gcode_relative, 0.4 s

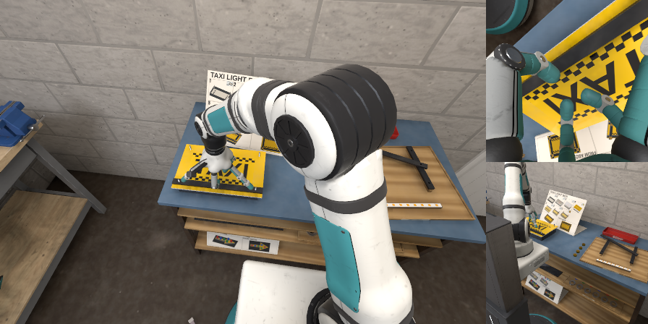R 450 342 112, 0 0 -100, 100 1 0, 36, tips 0 -26 132, 113 -36 129, 15 21 132, -15 21 132, -113 -37 129. Base. Head 8 53. Camera 15 200 796, 59 8 -80, 14 -99 0

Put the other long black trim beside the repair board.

G91 G1 X-4.0 Y10.1 Z-5.4 A0.0 B0.0 C0.0 S35.5
